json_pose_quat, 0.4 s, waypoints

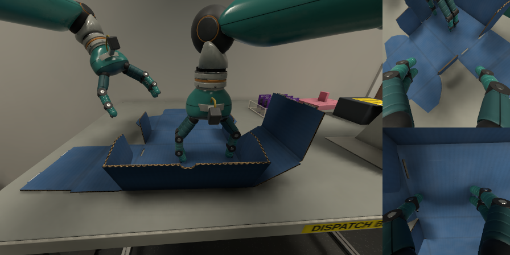R 483 -34 868, 0 1 -100, -6 100 1, 91, tips 0 -55 145, 12 53 146, -12 54 146. L 591 150 963, -23 -54 -81, -73 65 -22, 115, tips 0 67 146, 12 -65 147, -12 -65 147. Base. Head 0 25. Camera 198 0 1064, 91 0 -42, 0 -100 0
{"right": {"position": [0.483, -0.034, 0.868], "rotation": [0.001, -0.032, 0.999, 0.004], "gripper": 0.091, "thumb": [0.000, -0.055, 0.145], "index": [0.012, 0.053, 0.146], "middle": [-0.012, 0.054, 0.146]}, "left": {"position": [0.591, 0.150, 0.963], "rotation": [0.222, 0.359, -0.880, 0.216], "gripper": 0.115, "thumb": [0.000, 0.067, 0.146], "index": [0.012, -0.065, 0.147], "middle": [-0.012, -0.065, 0.147]}, "base": [0.000, 0.000, 0.000], "head": [0.000, 0.436]}

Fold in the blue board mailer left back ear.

{"right": {"position": [0.483, -0.036, 0.852], "rotation": [-0.004, -0.030, 0.999, -0.010], "gripper": 0.075, "thumb": [0.000, -0.046, 0.146], "index": [0.012, 0.048, 0.147], "middle": [-0.012, 0.051, 0.147]}, "left": {"position": [0.593, 0.160, 0.951], "rotation": [0.288, 0.453, -0.797, 0.277], "gripper": 0.114, "thumb": [0.000, 0.066, 0.146]}, "base": [0.001, 0.000, 0.000], "head": [-0.001, 0.436]}
